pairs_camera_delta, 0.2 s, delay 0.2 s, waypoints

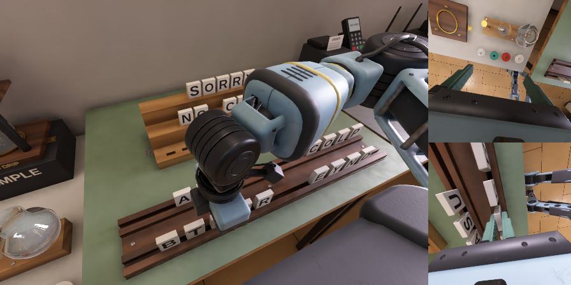R 8 149 387, 0 69 72, 40 66 -63, 11. L -463 106 140, 0 69 72, 91 -29 28, 110. Base. Head -24 46. Camera 1292, 0 -69 -72

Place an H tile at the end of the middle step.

R: position x=+0 y=-22 z=-22 rotation rx=-0.2 ry=-0.2 rz=-0.5 grip=-11 | L: position x=+0 y=+0 z=+0 | base forward=+0 left=+0 turn_left=+0.0
